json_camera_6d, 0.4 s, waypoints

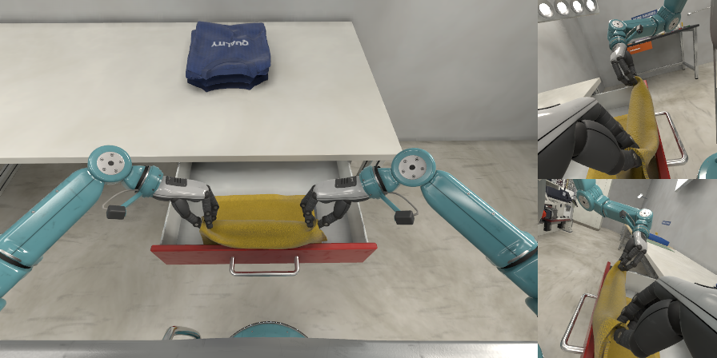R 103 96 564, -27 76 60, -93 -37 6, 1, tips 15 41 123, 21 57 124, 4 56 123. L -139 99 572, 27 80 54, -92 38 -11, 0, tips 14 -37 125, 18 -50 125, 4 -50 126. Base. Head 0 56. Camera 1352, 0 -56 -83
{"right": {"position": [0.103, 0.096, 0.564], "rotation": [-0.269, 0.538, -0.799, -0.926, -0.374, 0.060], "gripper": 0.001, "thumb": [0.015, 0.041, 0.123], "index": [0.021, 0.057, 0.124], "middle": [0.004, 0.056, 0.123]}, "left": {"position": [-0.139, 0.099, 0.572], "rotation": [0.289, 0.465, -0.837, -0.919, 0.379, -0.107], "gripper": 0.000, "thumb": [0.014, -0.037, 0.125], "index": [0.018, -0.050, 0.125], "middle": [0.004, -0.050, 0.126]}, "base": [0.000, 0.000, 0.000], "head": [0.001, 0.979]}

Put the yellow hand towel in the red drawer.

{"right": {"position": [0.102, 0.100, 0.575], "rotation": [-0.270, 0.552, -0.789, -0.926, -0.374, 0.055], "gripper": 0.000, "thumb": [0.016, 0.049, 0.119], "index": [0.021, 0.050, 0.122], "middle": [0.004, 0.055, 0.123]}, "left": {"position": [-0.140, 0.104, 0.581], "rotation": [0.290, 0.477, -0.830, -0.920, 0.379, -0.103], "gripper": 0.000, "thumb": [0.017, -0.058, 0.118], "index": [0.019, -0.037, 0.120], "middle": [0.005, -0.043, 0.122]}, "base": [0.000, 0.000, 0.000], "head": [0.001, 0.976]}
